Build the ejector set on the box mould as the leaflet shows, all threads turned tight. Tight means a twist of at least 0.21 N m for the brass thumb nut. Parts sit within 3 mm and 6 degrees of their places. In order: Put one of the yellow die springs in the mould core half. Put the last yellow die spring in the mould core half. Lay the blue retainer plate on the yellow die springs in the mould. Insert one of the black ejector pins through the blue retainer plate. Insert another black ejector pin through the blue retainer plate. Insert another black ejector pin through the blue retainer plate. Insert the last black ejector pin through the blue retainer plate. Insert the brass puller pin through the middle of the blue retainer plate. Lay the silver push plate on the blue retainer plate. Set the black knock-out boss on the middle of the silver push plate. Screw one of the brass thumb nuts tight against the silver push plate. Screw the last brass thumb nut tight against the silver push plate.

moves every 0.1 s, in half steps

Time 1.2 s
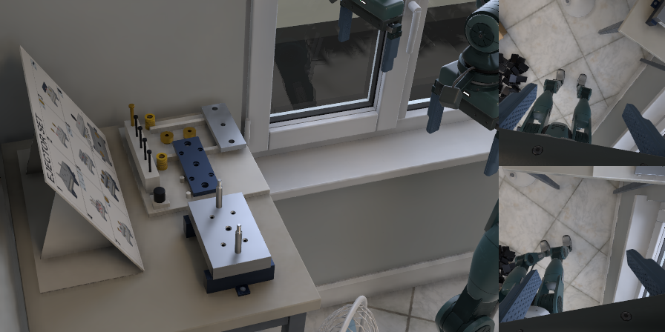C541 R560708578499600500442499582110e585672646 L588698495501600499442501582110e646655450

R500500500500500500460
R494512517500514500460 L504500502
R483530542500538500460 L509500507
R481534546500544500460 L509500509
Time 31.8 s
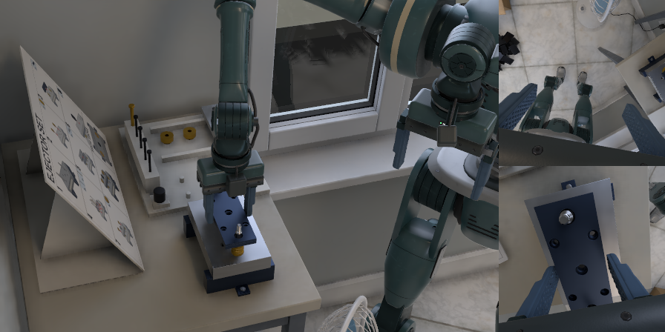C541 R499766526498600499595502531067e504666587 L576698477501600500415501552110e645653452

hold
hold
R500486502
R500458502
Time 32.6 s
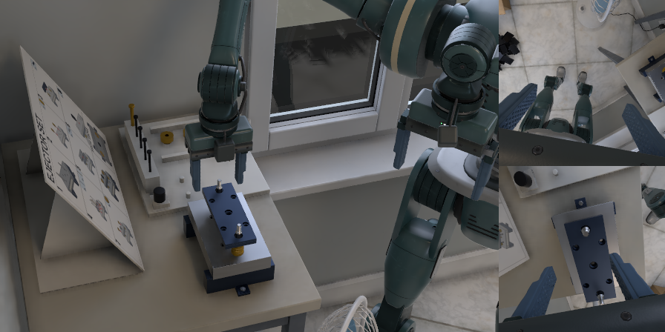C541 R492751534499600498595501531064e508668601 L576698477501600500415501552110e645654452

R434502573502500500460
R431510575502500500464
R429510577
R429508579
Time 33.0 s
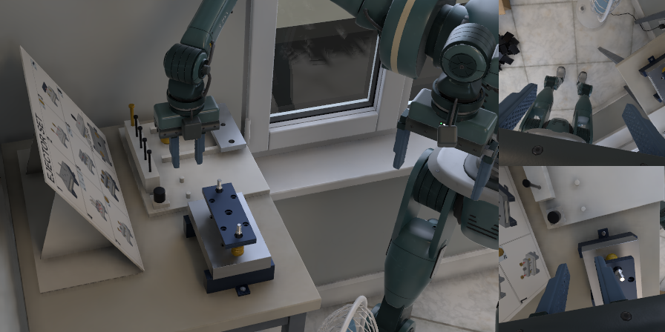C541 R477753550499600499595501531028e512670611 L576698477501600500415501552110e645654452

R429508577502502500500
R429508575
R434514571
R441520564
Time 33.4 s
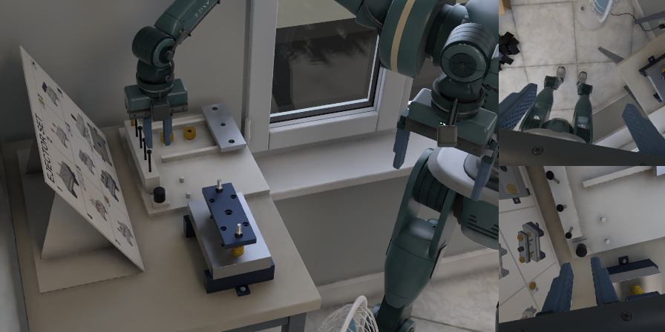C541 R462755566500600500595501530024e513669613 L576698477501600500415501552110e645654452

R459524546
R479524522
R493516505
hold
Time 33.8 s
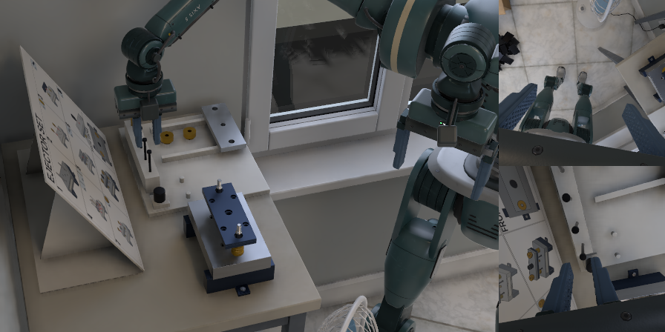C541 R458759571499600500595501530024e512673613 L576698477501600500415501552110e645654452

hold
R500500500
hold
R502502502
R504506504
R504514504
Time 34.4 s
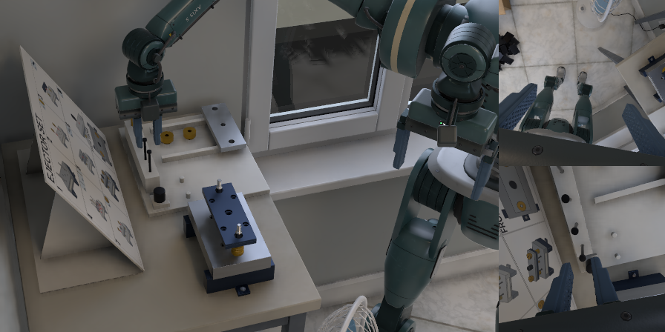C541 R458760571499600500595501530024e512672613 L576698477501600500415501552110e645654452

R502526502
R500530500
R498524500
R500514500
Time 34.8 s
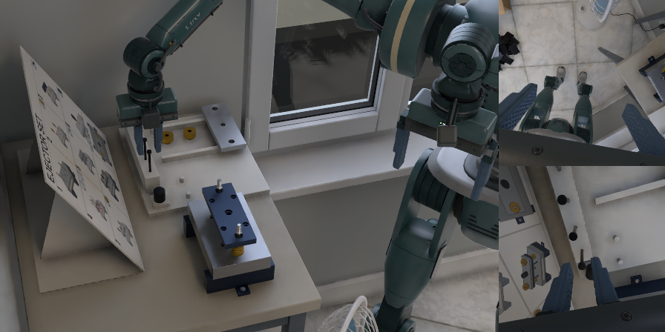C541 R458765571499600500595501530024e511676613 L576698477501600500415501552110e645654452

hold
R500502500
R500500500500500500476
hold
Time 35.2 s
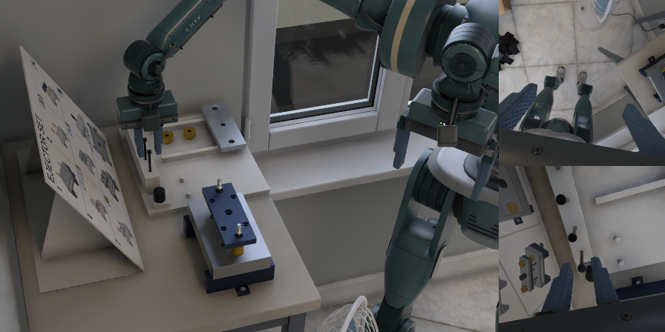C541 R458766571499600500595501530021e511676613 L576698477501600500415501552110e645654452

hold
hold
hold
hold
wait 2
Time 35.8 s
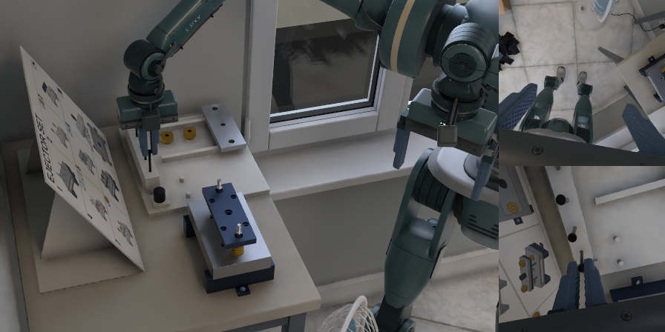C541 R458766571499600500595501530008e511676613 L576698477501600500415501552110e645654452

R500472500
R500440500
R502414498
R507406493
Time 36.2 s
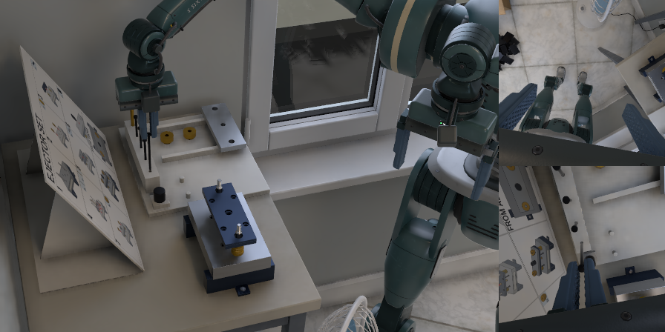C541 R459752571499600500595501530008e513669613 L576698477501600500415501552110e645654452

R519412472
R536426450
R550450429
R558470416
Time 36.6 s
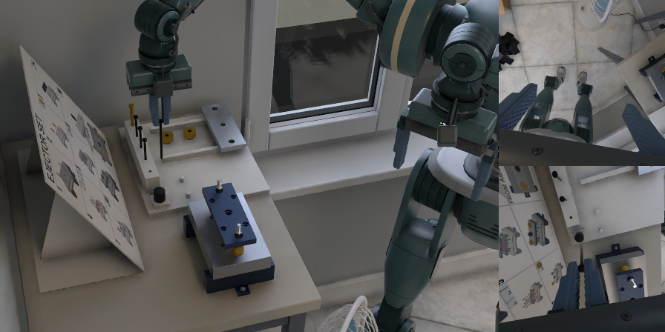C541 R467738559499600500595501530008e516661613 L576698477501600500415501552110e645654452

R560480412e491488475
R562482410
R562482410
R560482412
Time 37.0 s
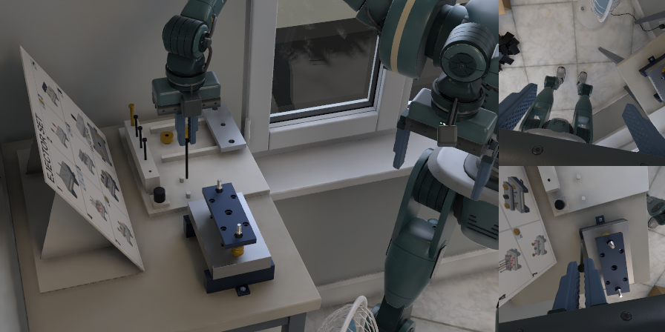C541 R481734539499600500595501530008e513658606 L576698478501600500415501552110e645654452

R560480412
R560482412
R558490416
R550500427500500500500
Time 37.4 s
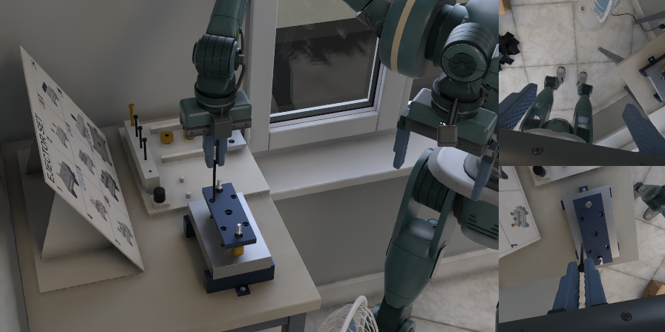C541 R494731521499600500595501530008e512651592 L576698477501600500415501552110e645654452

R529510455
R510516481
R500512496
hold
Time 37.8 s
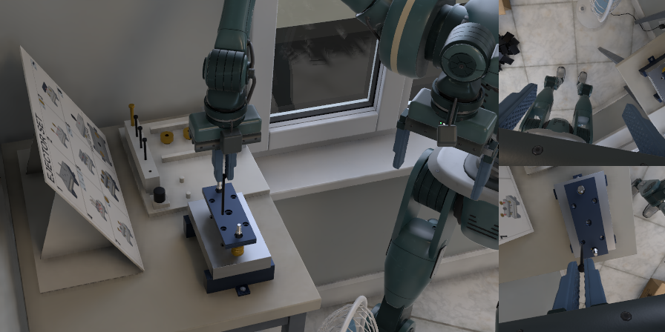C541 R497734517499600500595501530008e512650585 L576698478501600500415501552110e645654452

hold
hold
R500510498
R500522496
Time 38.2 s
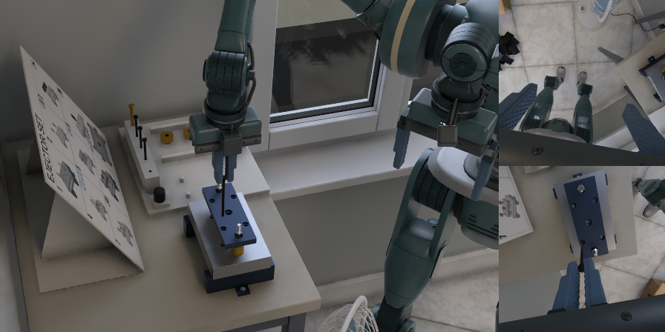C541 R497735517499600500595501530008e511650585 L576698478501600500415501552110e645654452

R501524494498500500500
R503522494
R502522498
R500524500
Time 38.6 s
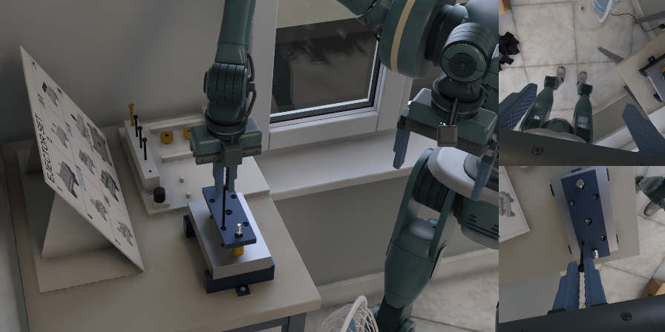C541 R497741516499600499595501530008e510651583 L576698478501600500415501552110e645654452

R500526500
R500526500
R500532500
R500538500
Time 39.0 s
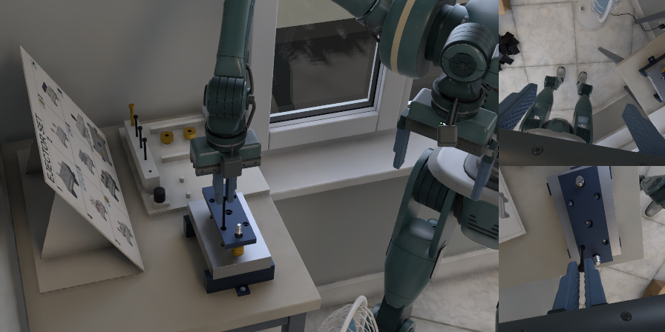C541 R497747516499600499595501530008e509653580 L576698478501600500415501552110e645654452

R500542500
R500546500
R500552500
R500556502
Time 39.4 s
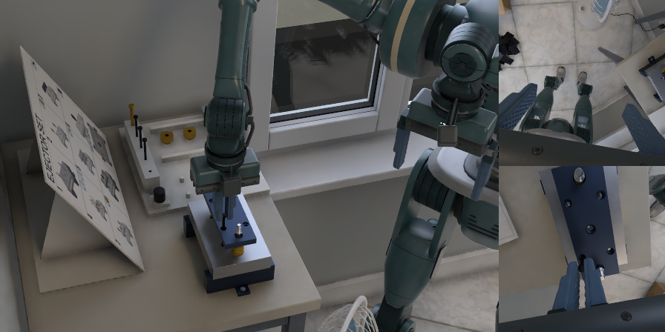C541 R497758516499600499595501531008e507656576 L576698477501600500415501552110e645654452

R500544500
R500528500
R500512500
hold
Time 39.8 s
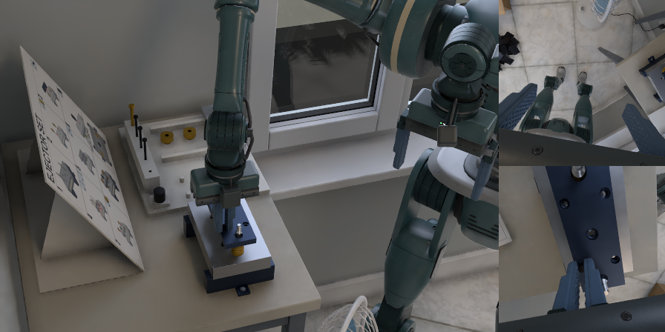C541 R497763516499600499595501531008e506659573 L576698477501600500415501552110e645654452

hold
R500500500500500500514
hold
hold
hold
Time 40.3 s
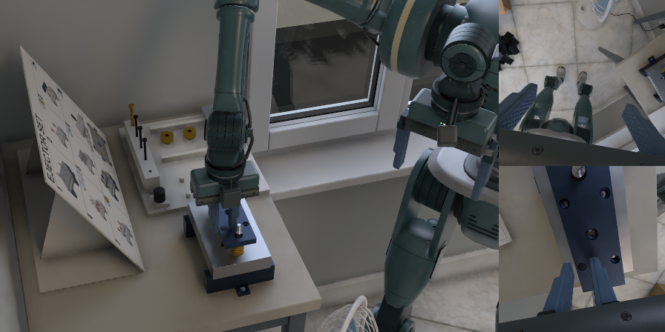C541 R497763516499600499595501531022e506659573 L576698477501600500415501552110e645654452

R495488510
R485468527
R468464549
R451476575
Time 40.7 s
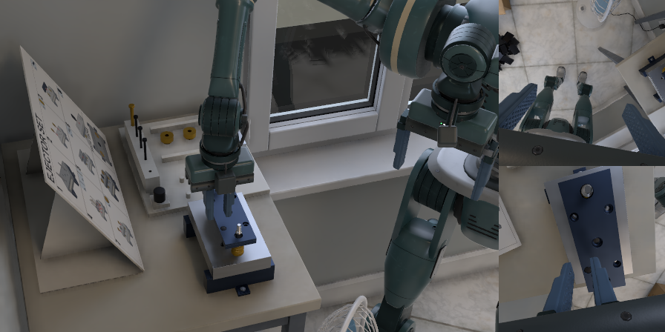C541 R493758521499600499595501531022e507658581 L576698477501600500415501552110e645654452

R442490590500500498503
R441496594e513524584
R441498594502500500500
R441498594
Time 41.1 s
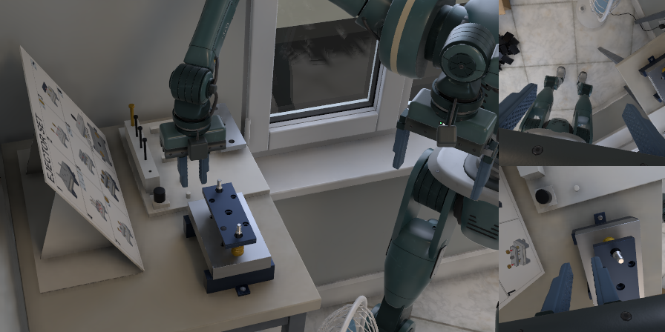C541 R481756541500600499595501530025e509663600 L576698478501600500415501552110e645654452

R439498596
R437496596
R437496596
R437496598
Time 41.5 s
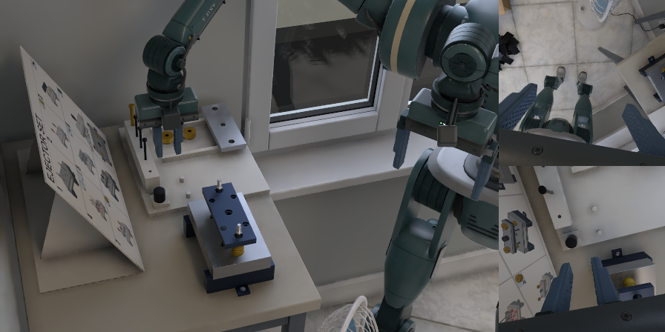C541 R467756562500600499595500530025e513664609 L576698477501600500415501552110e645654452

R442500592
R444506586
R459516564
R478520534
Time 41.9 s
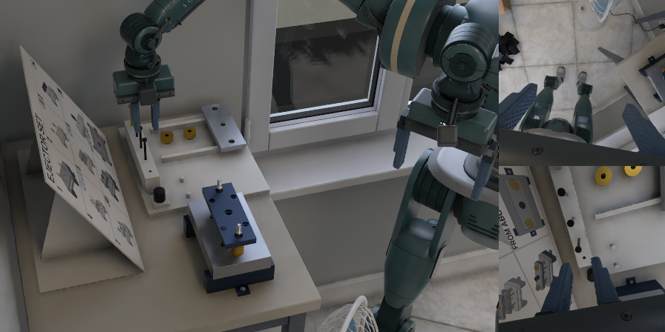C541 R456757580500600500595500530025e514666612 L576698478501600500415501552110e645654452

R493518511
hold
hold
hold
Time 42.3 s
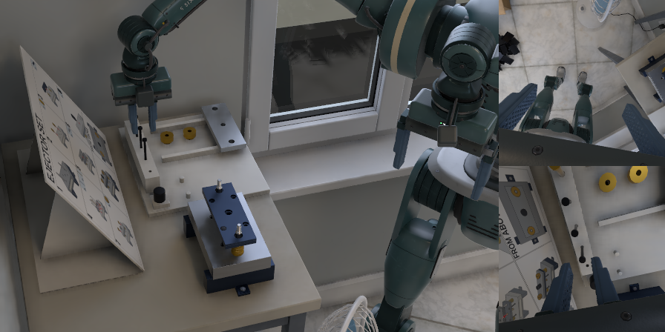C541 R455759581500600500595500530025e513668612 L576698477501600500415501552110e645654452

hold
R502510496
R502518496
R500524496
R498524498
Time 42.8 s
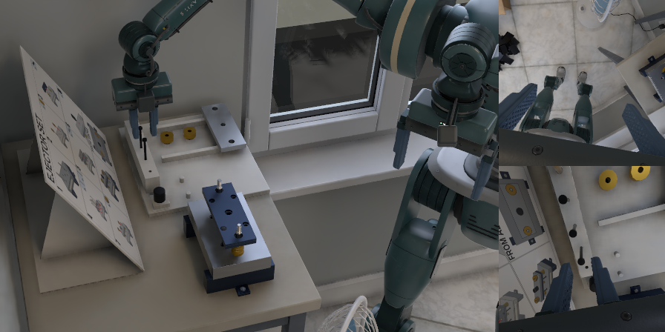C541 R455763580500600500595500530025e512670612 L576698477501600500415501552110e645654452

R500522500
R500516500
hold
R500502500
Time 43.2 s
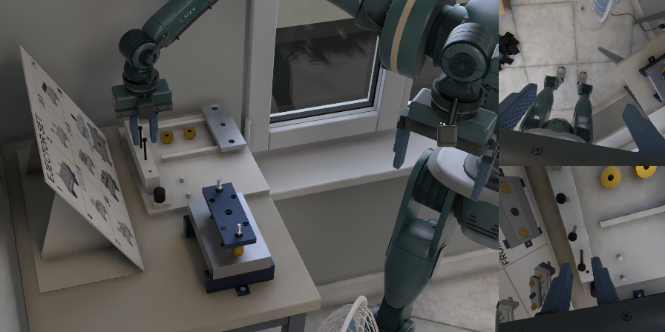C541 R455766580500600500595500530025e512673612 L576698478501600500415501552110e645654452

R500500500500500500475
hold
hold
hold
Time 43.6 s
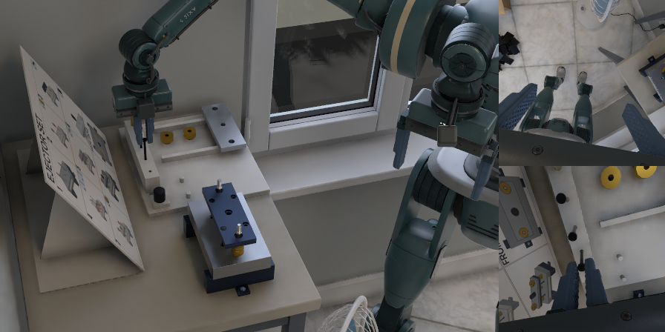C541 R455766580500600500595500530009e512673612 L576698477501600500415501552110e645654452

hold
hold
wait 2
R500470500
R502438500
